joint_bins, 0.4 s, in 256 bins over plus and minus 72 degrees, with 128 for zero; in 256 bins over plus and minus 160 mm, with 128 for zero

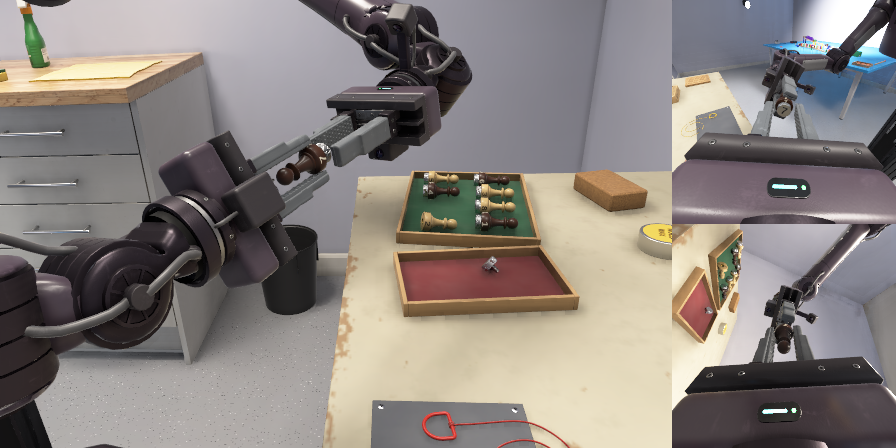R joints 36 -10 -35 64 -62 14 77, 444 285 192, -17 98 10, -42 -17 89, 26. L joints 25 90 -47 95 -15 75 -132, 441 317 197, 13 -98 -13, -99 -12 -9, 31. Torso joints 689. Camera 803 -10 350, -67 61 -43, 69 72 -5

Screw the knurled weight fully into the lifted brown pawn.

132 140 109 140 149 134 58 0 126 129 129 128 131 128 220 72 128
